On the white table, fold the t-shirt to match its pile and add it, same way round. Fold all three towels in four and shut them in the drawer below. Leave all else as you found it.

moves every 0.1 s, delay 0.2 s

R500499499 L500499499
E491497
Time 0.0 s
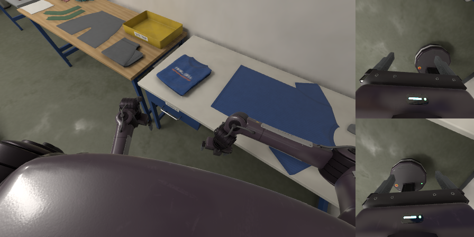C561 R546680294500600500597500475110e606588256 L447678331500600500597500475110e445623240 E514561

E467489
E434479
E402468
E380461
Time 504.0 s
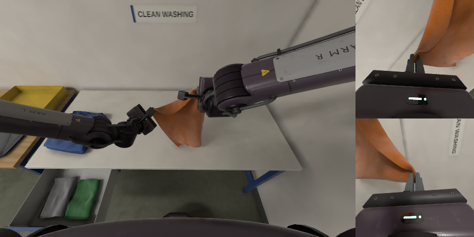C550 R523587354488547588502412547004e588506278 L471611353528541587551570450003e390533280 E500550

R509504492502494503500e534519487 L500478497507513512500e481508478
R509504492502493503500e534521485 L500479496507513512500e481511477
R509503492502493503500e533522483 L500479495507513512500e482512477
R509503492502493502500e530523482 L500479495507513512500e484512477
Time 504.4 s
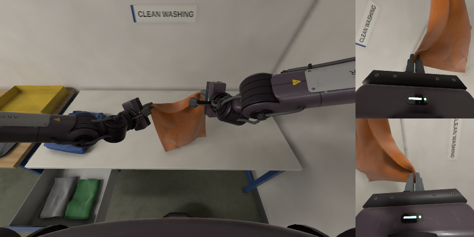C550 R526589352479544587502411545004e603514272 L471603352537538585530581450003e381536269 E500550

R509503492502493502500e527525481 L499478496507513512500e487512478
R508504492502493502500e525526481 L499478496507512512500e489511480
R507502494502495502500e518521485 L499483496505510510500e493508486
R504501497502497501500 L499492497503505505500
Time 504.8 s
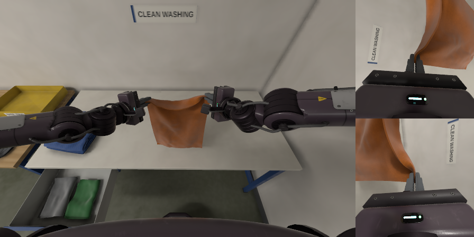C550 R530591349468541586501410543004e616525264 L470592350547537580503590457003e374541259 E500550

hold
L500499500500500500500
hold
hold
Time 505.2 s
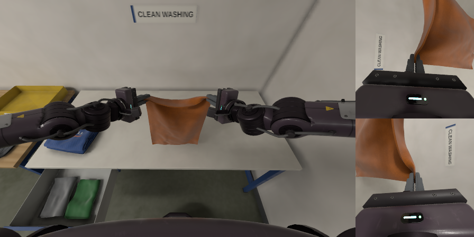C550 R531591349467539586500409542004e618528261 L470591350548537579500591458003e373542257 E500550

hold
hold
hold
hold
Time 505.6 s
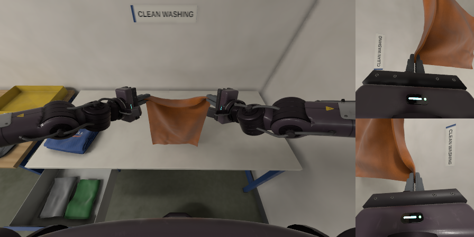C550 R531591349467539586500409542004e618528261 L470591350548537579500591458003e373542257 E500550

hold
hold
hold
hold
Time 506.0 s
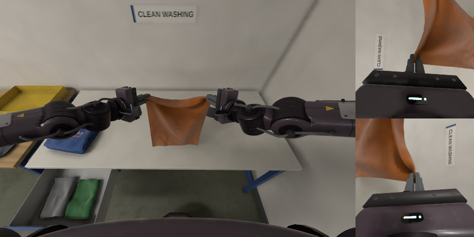C550 R531591349467539586500409542004e618528261 L470591350548537579500591458003e373542257 E500550

hold
hold
hold
hold
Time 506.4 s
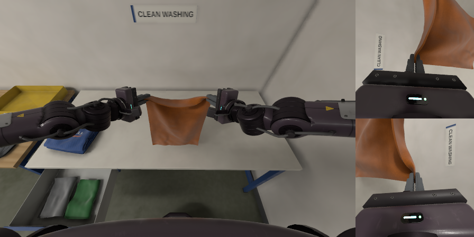C550 R531591349467539586500409542004e618528261 L470591350548537579500591458003e373542257 E500550

hold
hold
hold
hold
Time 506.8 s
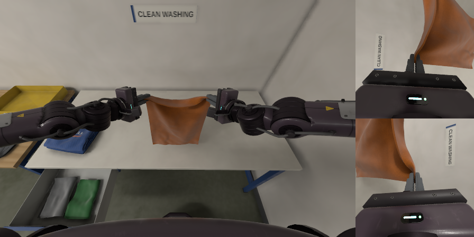C550 R531591349467539586500409542004e618528261 L470591350548537579500591458003e373542257 E500550

hold
hold
hold
hold
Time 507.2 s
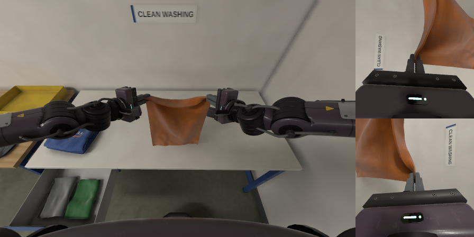C550 R531591349467539586500409542004e618528261 L470591350548537579500591458003e373542257 E500550

hold
hold
hold
hold
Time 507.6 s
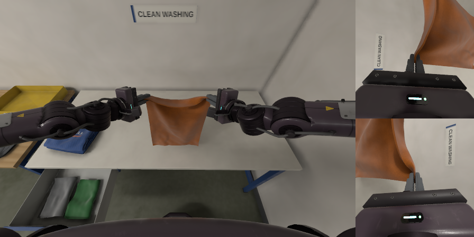C550 R531591349467539586500409542004e618528261 L470591350548537579500591458003e373542257 E500550

hold
hold
hold
hold
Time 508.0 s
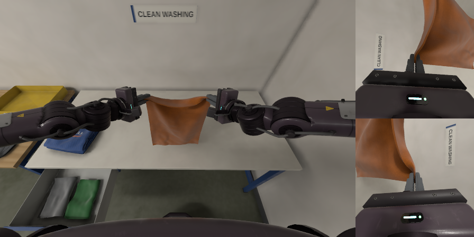C550 R531591349467539586500409542004e618528261 L470591350548537579500591458003e373542257 E500550

hold
hold
hold
hold
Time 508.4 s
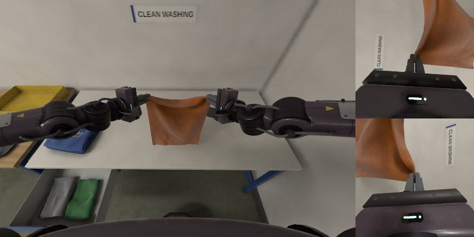C550 R531591349467539586500409542004e618528261 L470591350548537579500591458003e373542257 E500550

hold
hold
hold
hold
hold
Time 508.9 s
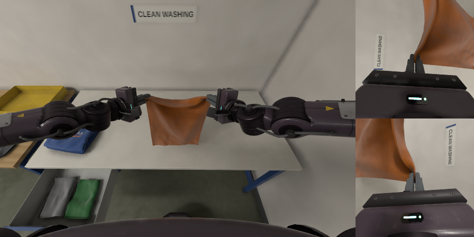C550 R531591349467539586500409542004e618528261 L470591350548537579500591458003e373542257 E500550

hold
R501508500500500500500e500507505 L499508500500500501500
R502517502e502516508 L498517502500499501500e502510507
R503520503500500500500e503520508 L498521503500499501500e503514507
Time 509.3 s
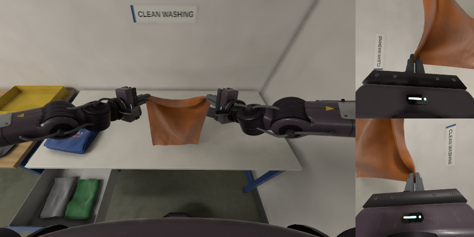C550 R531593349467540586500409542004e619529262 L470593350548538579499590457003e373543258 E500550

R503520503499500500500e502519507 L498521503499499501500e503513507
R503520502e501518506 L498520502499499501500e502512508
R503519503e500517507 L498519503500498501500e503511509
R501515510500500500500e498514510 L499515510500499500500
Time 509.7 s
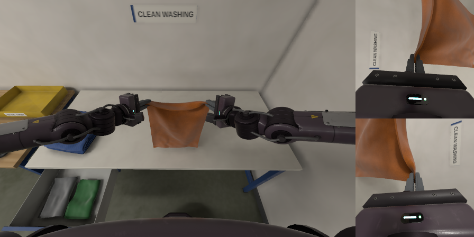C550 R532602351467541585501410544004e620537264 L469602352546539580499590456003e374549260 E500550

R501512518499500500500e494512513 L499512518499500500500
R500511523498500499500e492509515 L500511523498500500500
R500510524498500500500e491510515 L500511523498500501500
R500510522498499500500e492512513 L500510522498500501500
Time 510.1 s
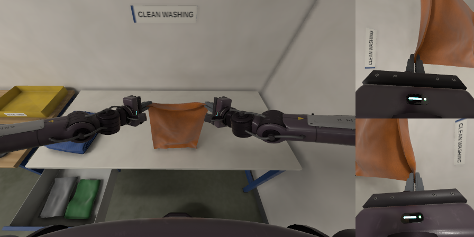C550 R532608359467542584500411545004e618543269 L469608360545540580500589455003e377550267 E500550

R501510521e492511513 L500510521498500500500
R501509520499500500500e491507514 L500510521498500500500
R500509521498500500500 L500510521
R500510522 L500511521499500501500
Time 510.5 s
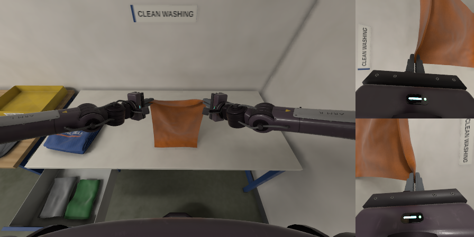C550 R532615370467545583501412548004e615548274 L469615371545543578500588452003e382551274 E500550

R500511522498500500500 L499511522498500500500
R500512519498500500500 L500511520498500500500
R501512517498500499500 L500512517498500501500
R501513516498500499500 L500513516498500501500
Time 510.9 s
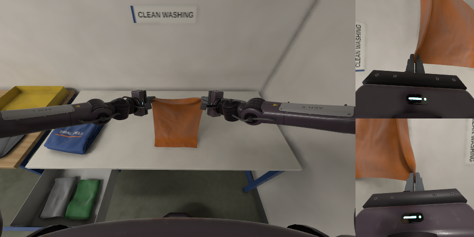C550 R532620379467547582501414550004e610550280 L469620380545545577499587450003e387553280 E500550

R500513516498500500500e483504516 L500513516498500500500
R500514516498500500500 L500514516497500500500
R501513517498500500500 L499513517497500500500
R500513517498500500500 L500513517498500500500e518506515
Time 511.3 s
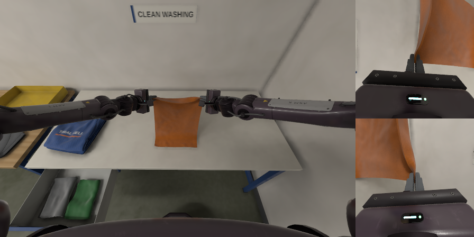C550 R532625387467550580500415553004e604551286 L469625388545548575499585447003e392555285 E500550

R500513515498500500500 L500513515498500500500e518507514
R501507508 L500506508e512505509
L500501501
R500498497499500499500
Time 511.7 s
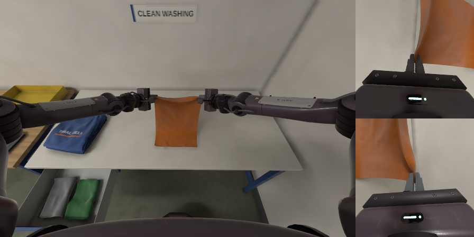C550 R533631393467552579501417555004e600554289 L470631394545550574499583444003e398557289 E500550

hold
hold
hold
hold
